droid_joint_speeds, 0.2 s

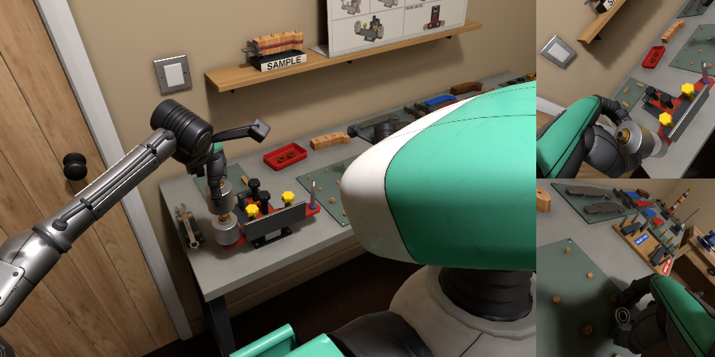R joints 113 65 -113 115 60 -100 126, 478 -351 21, 2 0 -100, 23 -97 0, 37, tips 15 21 124, 24 73 125, 6 73 125, -10 40 66, -21 39 60. L joints 135 60 -102 120 92 -69 41, 469 136 219, 0 -1 -100, -92 38 -1, 45, tips 15 -15 125, 25 -75 126, 6 -75 125, -10 -43 56, -22 -42 51. Torso joints 220. Base. Camera -24 263 627, 71 -34 -62, -46 -88 -5

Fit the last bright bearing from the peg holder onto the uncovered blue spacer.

[0.00, 0.00, 0.00, 0.00, 0.00, 0.00, 0.00, 0.67, 0.000, 0.019, -0.001, 0.000, -0.017, 0.000, 0.000, -0.019, 0.000, 0.000, 0.000, 0.000, 0.000, 0.000, 0.000, 0.00, 0.00, 0.00, 0.00, 0.00, 0.00, 0.00, 0.69, 0.000, 0.000, 0.000, 0.000, 0.000, 0.000, 0.000, 0.000, 0.000, 0.000, 0.000, 0.000, 0.000, 0.000, 0.000, 0.000, 0.000, 0.000, 0.00]
